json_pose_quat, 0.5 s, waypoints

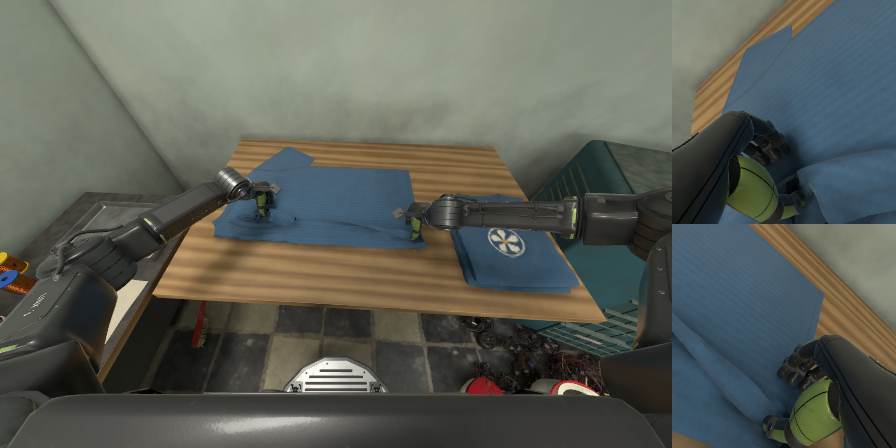R 529 -239 26, 1 0 -100, 100 -7 1, 43, tips 15 17 124, 21 76 125, 4 76 126, -13 75 121, -28 77 109. L 625 240 22, -1 1 -100, -100 7 1, 43, tips 15 -17 124, 21 -76 126, 4 -75 125, -13 -75 122, -28 -77 109. Base. Head 0 52. Camera 99 0 596, 62 0 -79, 0 -100 0
{"right": {"position": [0.529, -0.239, 0.026], "rotation": [0.004, 0.731, 0.683, 0.001], "gripper": 0.043, "thumb": [0.015, 0.017, 0.124], "index": [0.021, 0.076, 0.125], "middle": [0.004, 0.076, 0.126], "ring": [-0.013, 0.075, 0.121], "little": [-0.028, 0.077, 0.109]}, "left": {"position": [0.625, 0.240, 0.022], "rotation": [0.001, 0.682, -0.731, -0.004], "gripper": 0.043, "thumb": [0.015, -0.017, 0.124], "index": [0.021, -0.076, 0.126], "middle": [0.004, -0.075, 0.125], "ring": [-0.013, -0.075, 0.122], "little": [-0.028, -0.077, 0.109]}, "base": [0.000, 0.000, 0.000], "head": [0.001, 0.901]}

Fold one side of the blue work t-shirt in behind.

{"right": {"position": [0.543, -0.240, 0.025], "gripper": 0.042, "thumb": [0.015, 0.019, 0.124], "index": [0.021, 0.075, 0.125], "little": [-0.027, 0.078, 0.110]}, "left": {"position": [0.639, 0.238, 0.021], "gripper": 0.041, "thumb": [0.015, -0.019, 0.125], "index": [0.021, -0.075, 0.126], "ring": [-0.013, -0.076, 0.122]}}
